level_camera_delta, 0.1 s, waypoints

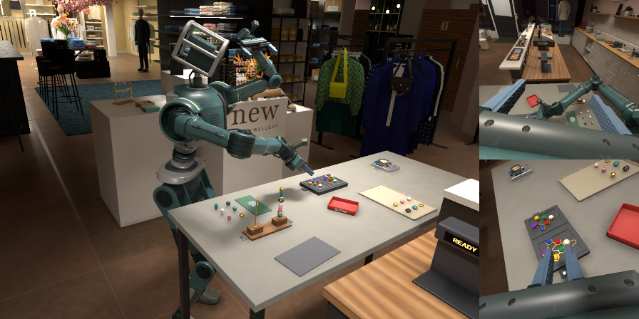R 325 606 1417, 73 64 23, 29 1 -96, 19. L 103 132 1568, 38 29 -88, -92 13 -36, 110. Base. Camera 697, 1 37 93, 100 -3 0

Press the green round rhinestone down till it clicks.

R481484494499500501540 L500501500 B500500500
